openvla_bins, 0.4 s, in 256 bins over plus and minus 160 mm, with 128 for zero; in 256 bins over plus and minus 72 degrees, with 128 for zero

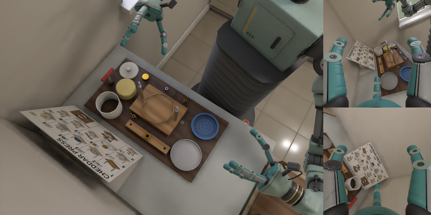R -66 -207 704, -26 96 -11, -90 -28 -34, 142, tips 0 -82 147, 71 41 147, -71 41 147. L 225 140 661, -77 -56 30, 62 -77 14, 142, tips 0 82 147, 71 -41 147, -71 -41 147. Base. Camera 1031, 0 -35 -94

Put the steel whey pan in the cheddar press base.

128 129 128 128 128 128 247 128 132 128 125 126 128 131 126 128 119 133 151 121 139 122 255 128 128 128 128 128 128 128 128 128 128 128 128
